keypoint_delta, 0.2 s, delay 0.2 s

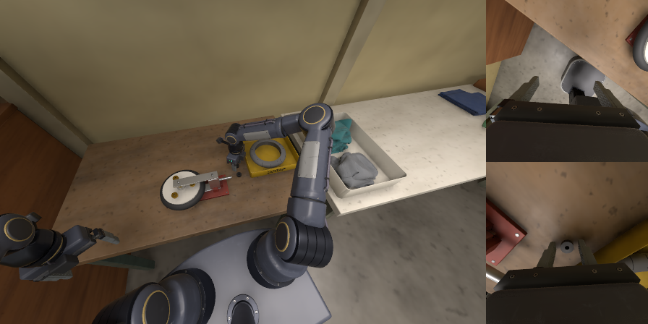R -33 694 491, 0 100 0, 39 0 92, 44. L -418 517 57, 0 100 0, 73 0 68, 110. Base. Camera 1508, 0 80 59, 100 0 0

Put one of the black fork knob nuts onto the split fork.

R500500500517501539484501461 L500500500500500500500500500
